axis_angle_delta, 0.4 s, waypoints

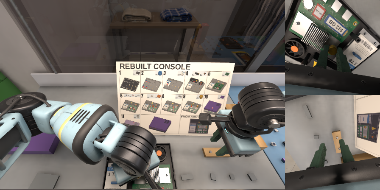R 319 -238 112, 0 0 -100, 100 2 0, 34. L 253 16 56, 0 0 -100, -42 91 0, 20. Base. Head 0 47. Camera 162 0 521, 68 0 -74, 0 -100 0

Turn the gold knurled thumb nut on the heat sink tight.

right position: 0.0 0.0 0.0
left position: 0.0 0.0 0.0; rotation: 0.00 0.00 -1.00 54.4; gripper: 0.9
base: 0.0 0.0 0.0
